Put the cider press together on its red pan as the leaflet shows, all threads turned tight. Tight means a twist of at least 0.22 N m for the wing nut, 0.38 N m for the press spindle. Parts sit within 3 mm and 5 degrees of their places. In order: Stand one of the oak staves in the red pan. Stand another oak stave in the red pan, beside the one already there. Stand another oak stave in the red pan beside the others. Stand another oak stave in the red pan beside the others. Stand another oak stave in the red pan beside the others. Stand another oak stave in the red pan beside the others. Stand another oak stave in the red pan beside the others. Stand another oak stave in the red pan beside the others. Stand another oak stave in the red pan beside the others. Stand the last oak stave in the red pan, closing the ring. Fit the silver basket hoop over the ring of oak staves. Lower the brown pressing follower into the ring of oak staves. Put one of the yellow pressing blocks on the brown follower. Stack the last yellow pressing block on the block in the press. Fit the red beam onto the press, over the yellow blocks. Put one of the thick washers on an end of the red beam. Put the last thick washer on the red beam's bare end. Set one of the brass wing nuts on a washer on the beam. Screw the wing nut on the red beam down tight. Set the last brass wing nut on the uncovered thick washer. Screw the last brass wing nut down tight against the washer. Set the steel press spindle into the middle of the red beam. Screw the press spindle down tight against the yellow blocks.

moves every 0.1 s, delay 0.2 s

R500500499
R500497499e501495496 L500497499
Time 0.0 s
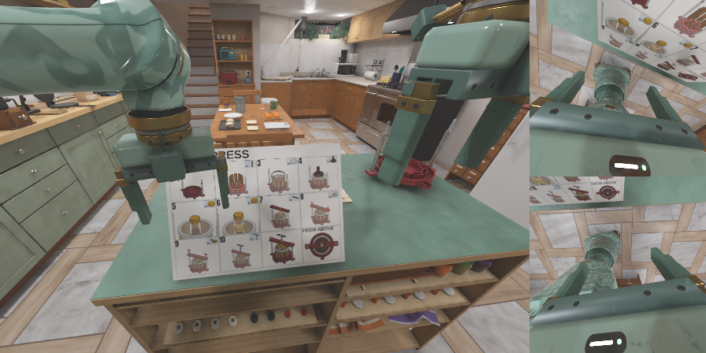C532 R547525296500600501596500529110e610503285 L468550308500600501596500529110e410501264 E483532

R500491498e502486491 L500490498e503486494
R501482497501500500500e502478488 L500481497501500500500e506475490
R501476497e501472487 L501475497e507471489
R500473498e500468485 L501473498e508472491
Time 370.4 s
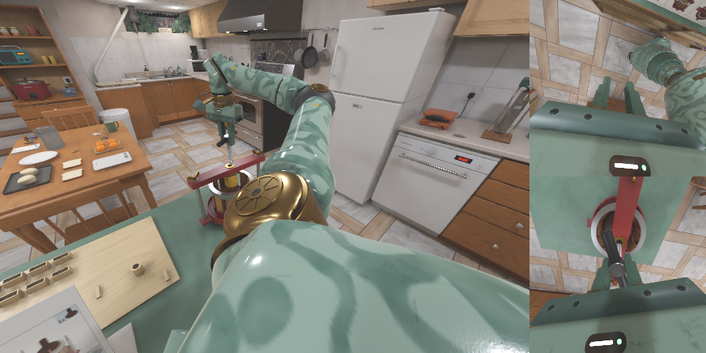C535 R469567400501600502411500545023e527526360 L412561167500600500572500570027e448520106 E414535

R497501500
hold
R497501501
R497500502
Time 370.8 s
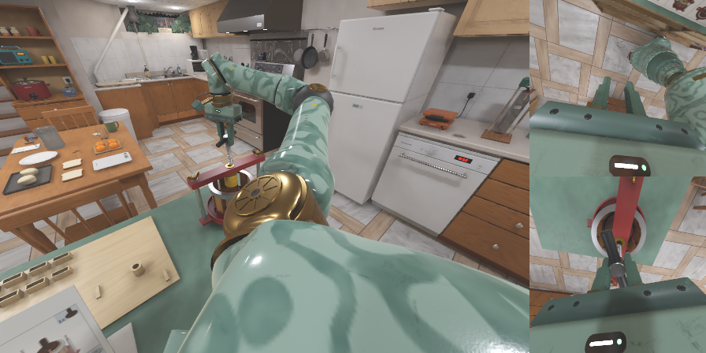C535 R468567400502600501411501545023e526526361 L412561167500600500572500570027e448520107 E414535

hold
R498500502
R500501502
hold
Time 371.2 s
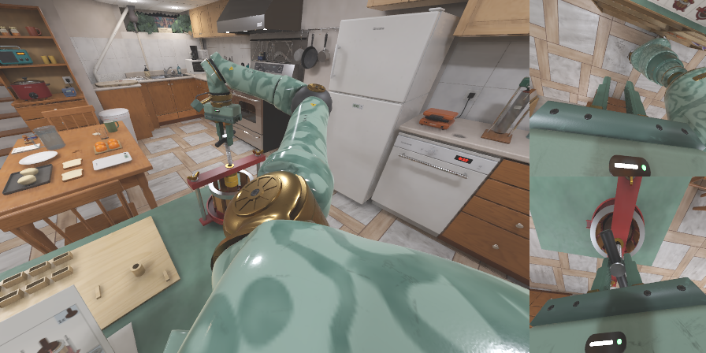C535 R467567400501600501411501545023e526526361 L412561167500600500572500570027e448520106 E414535

R500500501
hold
R500501503
hold
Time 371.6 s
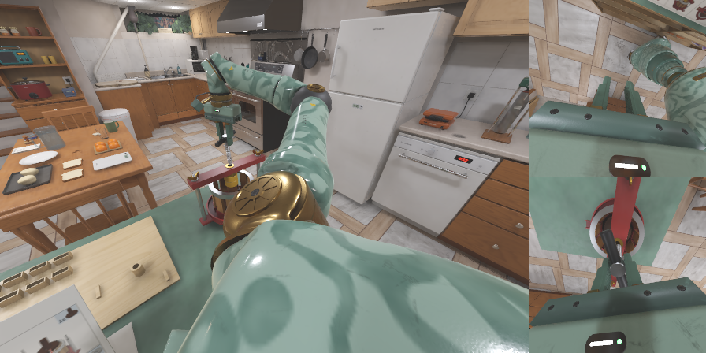C535 R467567401501600501411501545023e526526361 L412561167500600500572500570027e448520106 E414535

R500501502
R499501503
R500501503
R500501503
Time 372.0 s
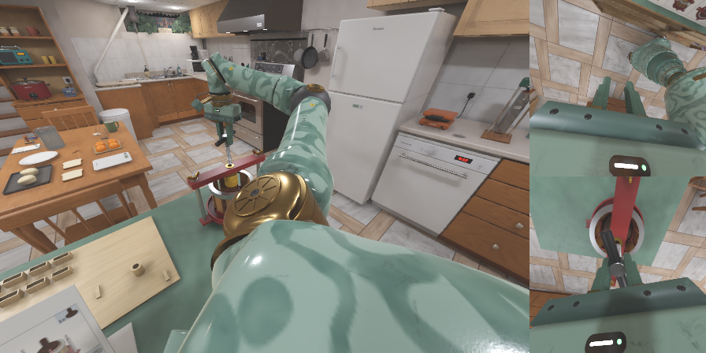C535 R467567401501600501411501545023e525526361 L412561167500600500572500570027e448520107 E414535

hold
hold
R501501501
R501501502
hold
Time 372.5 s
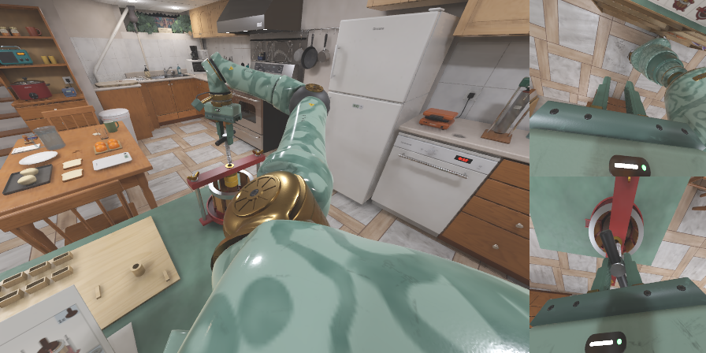C535 R468567402501600501411500545023e525526361 L412561167500600500572500570027e448520107 E414535

R501501502
R502501501
R502501501
R503501501
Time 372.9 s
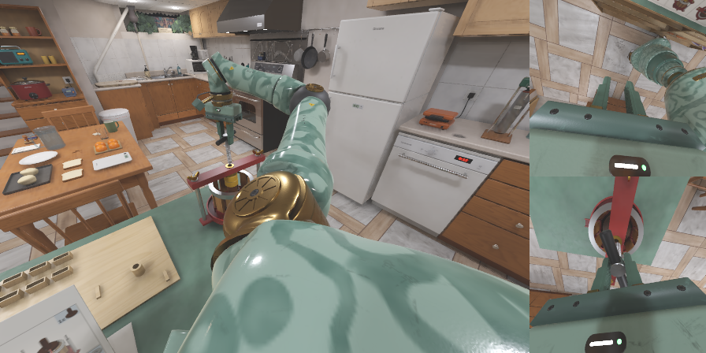C535 R468567402501600501411500545023e525526361 L412561167500600500572500570027e448520107 E414535

R503501500
hold
R503501499
R504501499
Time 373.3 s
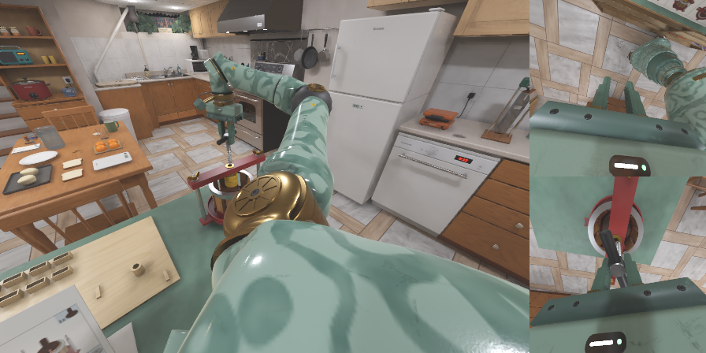C535 R469567403500600502411499545023e526526361 L412561167500600500572500570027e449520106 E414535

hold
R502500498
hold
R501501499
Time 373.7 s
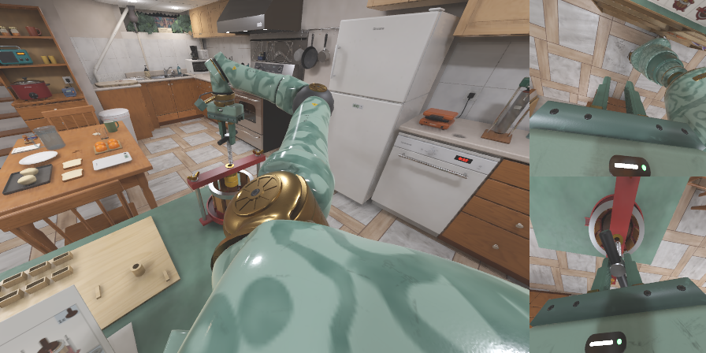C535 R469567402500600502411500545023e527526360 L412561167500600500572500570027e448520106 E414535

R501501499
R501501498
R501501497
hold
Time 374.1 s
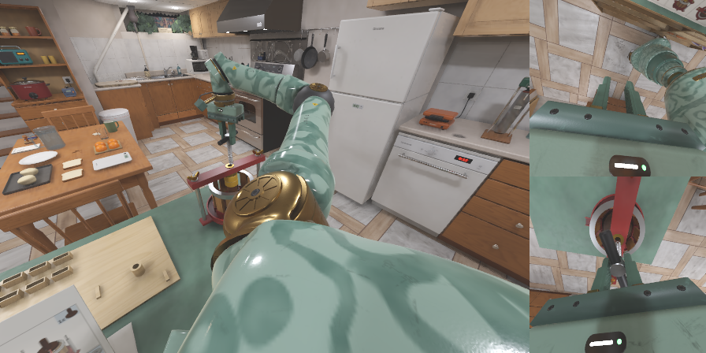C535 R469567402501600502411500545023e527526360 L412561167500600500572500570027e448520106 E414535

R502501498
R502501498
R501501498
hold
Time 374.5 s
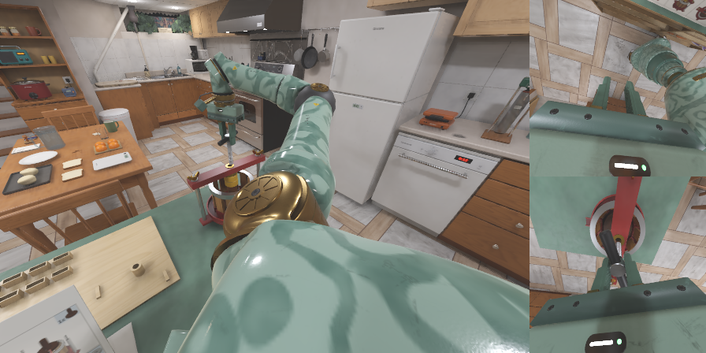C535 R470567401500600502411499545023e528525360 L412561167500600500572500570027e448520106 E414535

R501501498
R500501497
hold
hold
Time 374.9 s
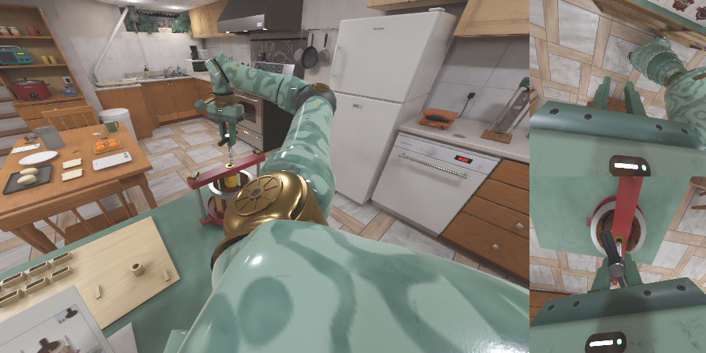C535 R470567401501600502411500545023e528525360 L412561167500600500572500570027e448520106 E414535

R500501499
R500500498
R499501498
R499501498
hold
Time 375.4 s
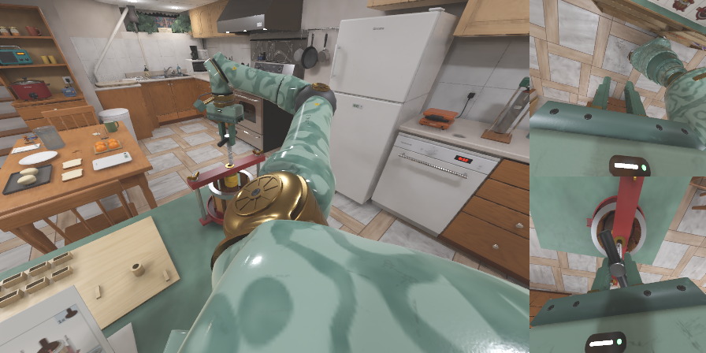C535 R469567400501600502411500545023e528525360 L412561167500600500572500570027e448520106 E414535

R498501499
R498501500
hold
R498500500
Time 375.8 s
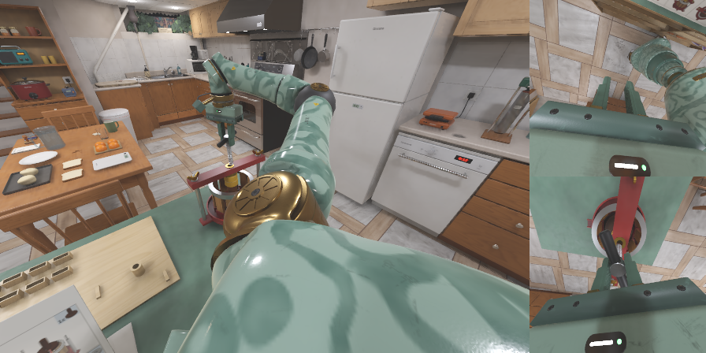C535 R469567400502600501411501545023e527525360 L412561167500600500572500570027e448520107 E414535

R497500500
R497501501
hold
R498500501
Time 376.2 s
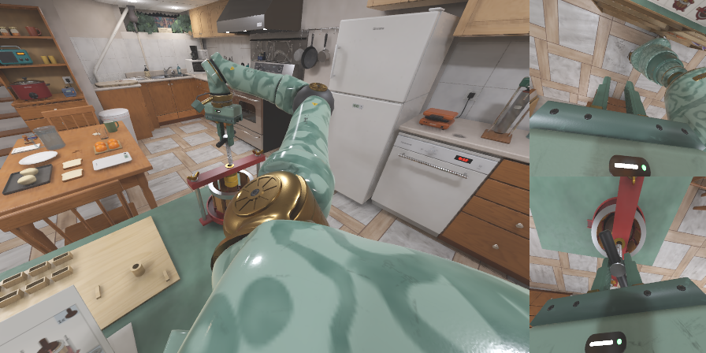C535 R468567400502600501411501545023e527525360 L412561167500600500572500570027e448520106 E414535

hold
R498501501
R499500501
R500501501
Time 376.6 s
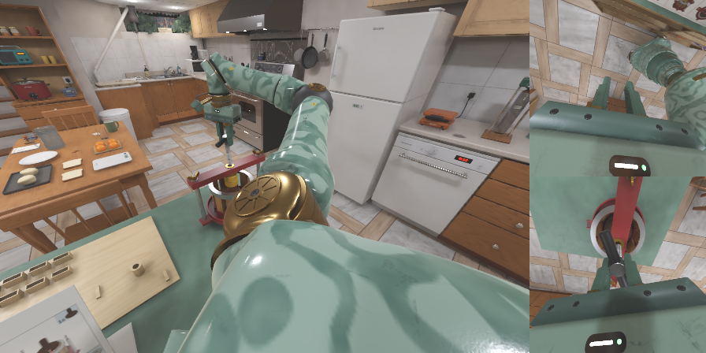C535 R468567400501600501411501545023e526526360 L412561167500600500572500570027e448520106 E414535

hold
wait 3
R500501501
R499501502
hold
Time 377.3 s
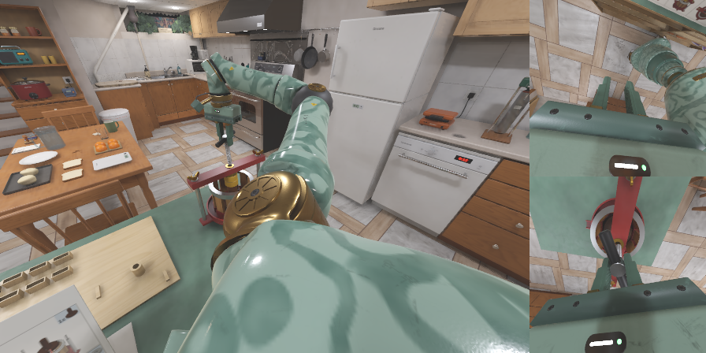C535 R468567400501600501411500545023e526526361 L412561167500600500572500570027e448520107 E414535

R499500502
R499501503
R498501503
R499501502
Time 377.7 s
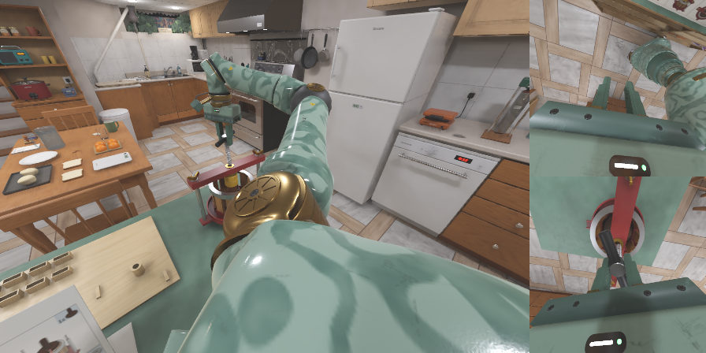C535 R467567401501600501411501545023e525526361 L412561167500600500572500570027e448520107 E414535

R500500502
R500501503
R499501503
R499500502
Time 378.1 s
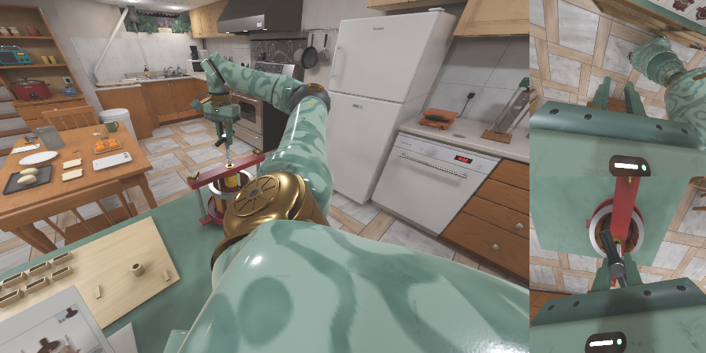C535 R467567401501600501411501545023e525526361 L412561167500600500572500570027e448520107 E414535

R500501502
R500501502
R501501502
hold
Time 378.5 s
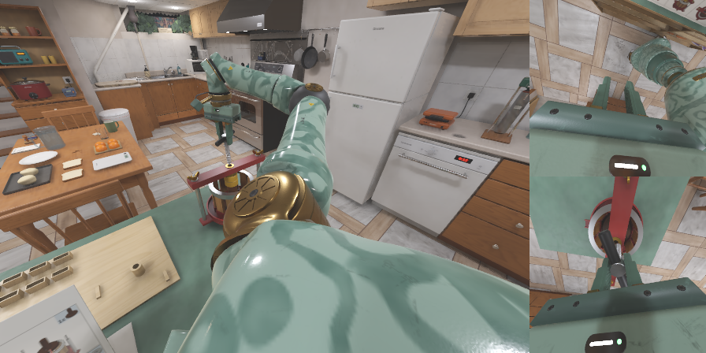C535 R467567402501600501411500545023e525526361 L412561167500600500572500570027e448520107 E414535

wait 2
R501498500500500500500
R502496499499500501500
R503496498498500503500
R504497496497500503500
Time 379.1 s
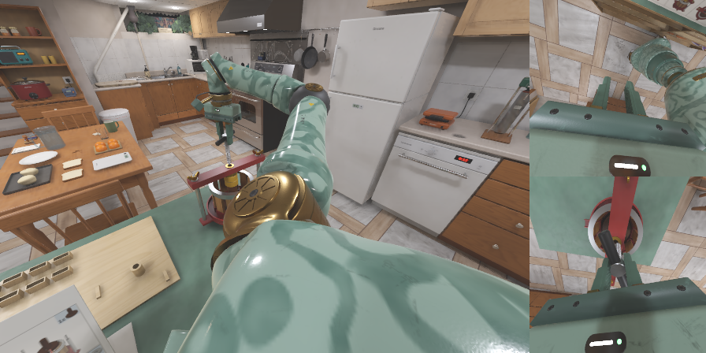C535 R467567402501600501411500545023e525525361 L412561167500600500572500570027e449520106 E414535

R503498497498500502500
hold
hold
hold
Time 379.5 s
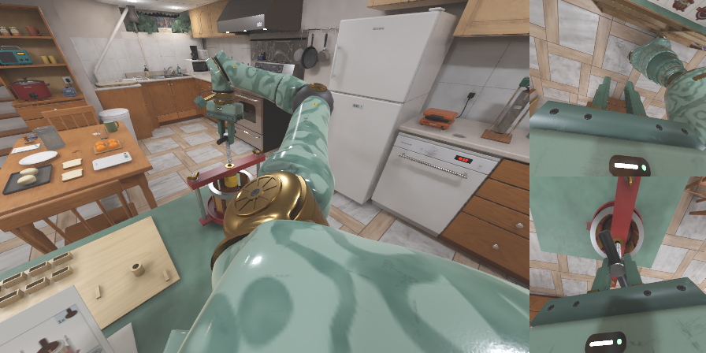C535 R468566401497600498411498545023e527526360 L412561167500600500572500570027e448520106 E414535

hold
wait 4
R501499499
R501500498
R500502498
